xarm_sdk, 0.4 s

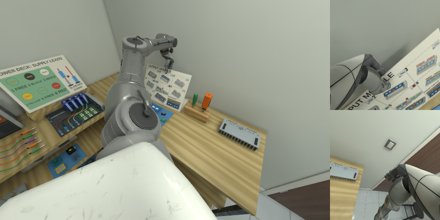R 560 -47 405, 0 0 -100, 100 0 0, 104, tips 9 -10 133, 25 112 135, 7 113 135, -11 113 131. L 505 837 244, -28 -13 -95, -87 -39 30, 1, tips 17 -39 134, 23 -57 135, 6 -56 136, -11 -55 130. Base. Head 63 45. Camera 92 75 661, 32 63 -70, 89 -46 0
right.set_servo_cartesian([560.0, -47.2, 405.5, -179.9, 0.1, 90.0])
right.set_gripper_position(850)
right.move_thumb(8.8, -9.9, 133.1)
right.move_index(24.9, 112.2, 134.9)
right.move_middle(6.5, 112.7, 135.3)
right.move_ring(-11.4, 113.1, 131.4)
left.set_servo_cartesian([505.0, 837.4, 244.0, 162.3, -0.1, -65.6])
left.set_gripper_position(8)
left.move_thumb(16.7, -39.4, 134.0)
left.move_index(22.9, -57.2, 135.4)
left.move_middle(5.8, -56.0, 135.6)
left.move_ring(-10.8, -55.4, 130.2)
base.move(0.0, 0.0, 0.0)
head.move(62.9, 44.6)

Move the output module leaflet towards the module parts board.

right.set_servo_cartesian([560.3, -46.4, 405.3, -179.9, 0.1, 90.0])
left.set_servo_cartesian([505.5, 838.2, 242.5, 162.3, 0.0, -65.6])
left.set_gripper_position(145)
left.move_thumb(15.1, -30.5, 133.8)
left.move_index(23.2, -67.5, 135.3)
left.move_middle(5.8, -67.4, 135.6)
left.move_ring(-10.8, -67.2, 131.2)
